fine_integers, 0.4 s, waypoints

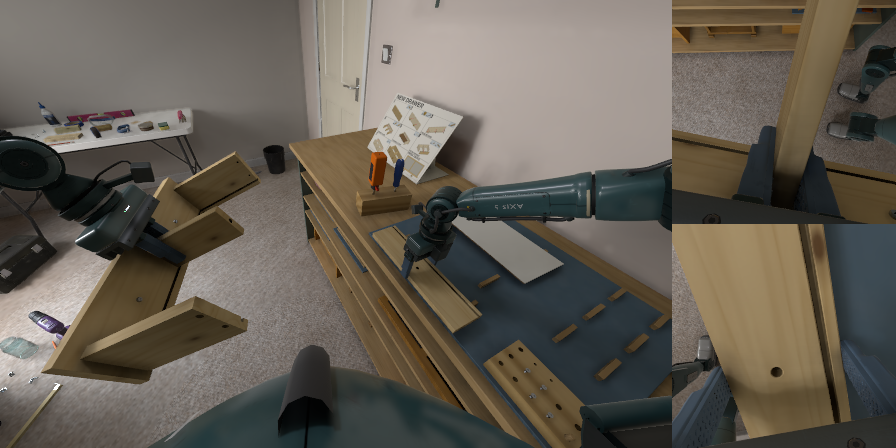R 469 -263 56, 0 1 -100, 35 -94 -1, 85. L 417 258 230, 7 -44 -90, -99 -10 -3, 14. Base. Head -5 42. Camera 113 -7 551, 74 -7 -67, -9 -100 0
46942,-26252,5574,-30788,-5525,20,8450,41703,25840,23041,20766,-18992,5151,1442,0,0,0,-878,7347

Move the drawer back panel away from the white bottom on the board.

46859,-26171,4346,-30769,-5533,47,7453,41648,25853,23238,20771,-18998,5159,29,33,7,0,-900,7349
